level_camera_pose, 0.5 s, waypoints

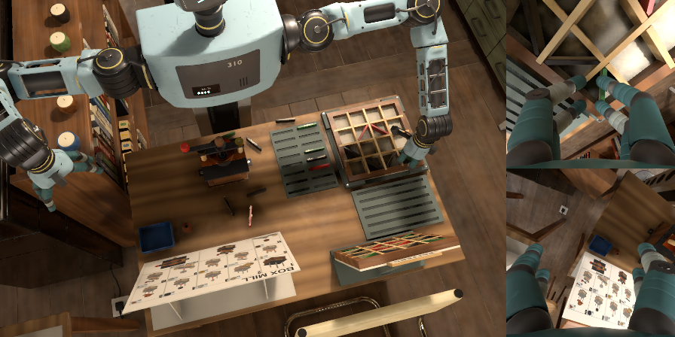R -439 879 307, 0 100 0, 73 0 68, 112, tips 19 -66 131, 19 66 131, -19 66 131, -19 -66 131. L 462 1195 493, 0 100 0, 53 0 85, 11, tips 18 14 130, 19 -13 130, -19 -13 130, -19 14 130. Base. Camera 1232, -2 93 36, 100 2 0
R390720327500600500573500568112t500500500i500500500m500500500r500500500 L616799373500600500553500585011t500500500i500500500m500500500r500500500 B500500500

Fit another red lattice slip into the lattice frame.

L591792364500600500567500574019t500502501i500495501m500496501r500503501
